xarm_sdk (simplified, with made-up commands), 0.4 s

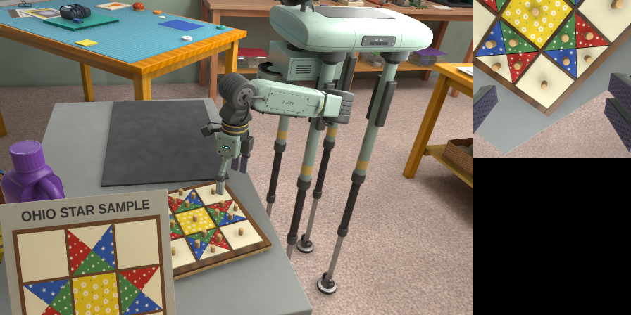R 496 458 177, 1 0 -100, -62 -79 0, 106. Base. Camera 716 1226 750, -24 -81 -53, -97 24 7
arm.set_servo_cartesian([496.5, 457.8, 177.4, -179.7, -0.4, -38.2])
arm.set_gripper_position(754)
base.move(0.0, 0.0, 0.0)

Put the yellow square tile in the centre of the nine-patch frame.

arm.set_servo_cartesian([485.8, 461.6, 177.4, -180.0, 0.0, -38.2])
arm.set_gripper_position(850)
base.move(-0.1, 0.2, 0.0)
